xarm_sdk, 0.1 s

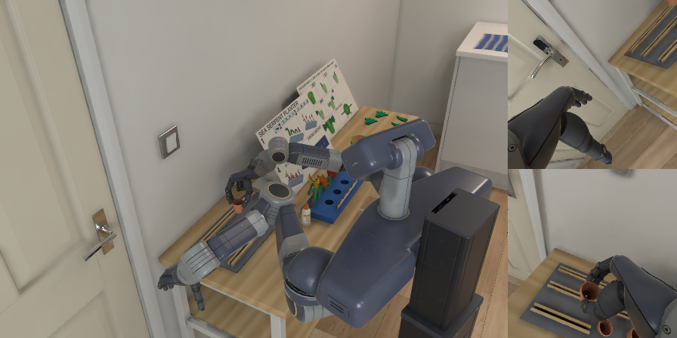R 614 -30 934, -8 33 -94, 97 23 0, 33, tips 15 22 124, 24 69 125, 6 70 124, -10 42 56, -22 42 51. L 398 340 950, 0 0 -100, -100 0 0, 96, tips 15 12 123, 21 -106 124, 4 -106 125, -13 -107 122, -28 -104 102. Base. Camera -373 765 1891, 63 -55 -55, -69 -72 -5
right.set_servo_cartesian([614.3, -29.7, 933.5, 180.0, -19.8, 103.4])
right.set_gripper_position(289)
right.move_thumb(15.2, 21.6, 124.1)
right.move_index(24.0, 68.6, 125.4)
right.move_middle(6.4, 70.0, 124.5)
right.move_ring(-10.1, 42.2, 56.0)
right.move_little(-22.1, 41.7, 50.7)
left.set_servo_cartesian([398.2, 340.5, 950.2, 179.9, 0.1, -90.0])
left.set_gripper_position(850)
left.move_thumb(15.1, 12.0, 123.1)
left.move_index(21.1, -105.7, 124.2)
left.move_middle(4.0, -106.2, 125.3)
left.move_ring(-12.5, -106.9, 121.6)
left.move_little(-28.1, -104.4, 102.2)
base.move(0.0, 0.0, 0.0)

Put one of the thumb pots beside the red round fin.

right.set_servo_cartesian([616.8, -63.9, 959.0, 180.3, -19.9, 97.0])
right.set_gripper_position(159)
right.move_thumb(17.0, 36.6, 121.0)
right.move_index(22.9, 60.3, 123.5)
right.move_middle(6.2, 64.5, 122.7)
right.move_ring(-10.6, 41.7, 56.7)
right.move_little(-21.6, 41.8, 50.9)
left.set_servo_cartesian([398.1, 340.5, 950.3, 179.9, 0.1, -90.0])
base.move(-0.1, -0.2, 0.0)
